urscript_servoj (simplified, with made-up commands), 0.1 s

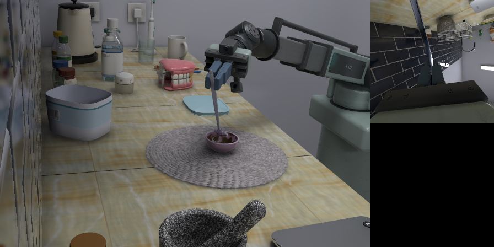R joints -28 105 90 132 41 -37 -42, 794 499 1128, 59 77 -25, -80 61 -3, 8. Camera 1123 1359 1397, -28 -88 -37, -96 28 6
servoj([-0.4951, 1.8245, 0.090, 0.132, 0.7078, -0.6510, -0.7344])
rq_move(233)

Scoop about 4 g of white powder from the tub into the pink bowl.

servoj([-0.4729, 1.8083, 0.074, 0.115, 0.9546, -0.5483, -0.9440])
rq_move(255)
